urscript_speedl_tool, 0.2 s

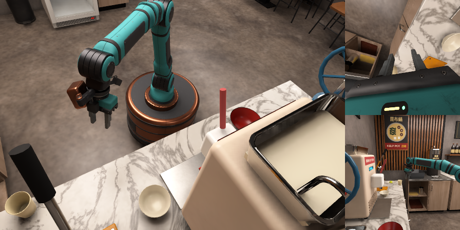R -189 653 468, -6 98 -19, 94 -1 -34, 46. Camera 871, 8 78 62, 99 -10 0

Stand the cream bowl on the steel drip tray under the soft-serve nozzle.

speedl(in_tool([-0.008, 0.207, 0.065, -0.20, -0.52, 0.31]), a=5)
rq_move(149)
